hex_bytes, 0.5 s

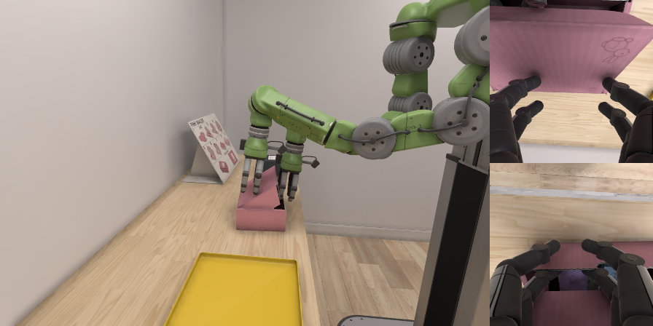R 140 358 916, -14 99 0, -5 0 -100, 25, tips 18 -21 146, 18 21 147, -18 21 147, -18 -21 147. L 19 295 840, -14 99 1, -5 0 -100, 76, tips 19 46 146, 18 -46 147, -18 -46 147, -18 46 146. Base. Camera 418, 0 26 96, 100 -1 0

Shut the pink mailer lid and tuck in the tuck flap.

8008057FA8037F07FDCCD80080080080080080080080080080080080088F7FF8947F17FA7FC65B800800800800800800800800800800800800800800800
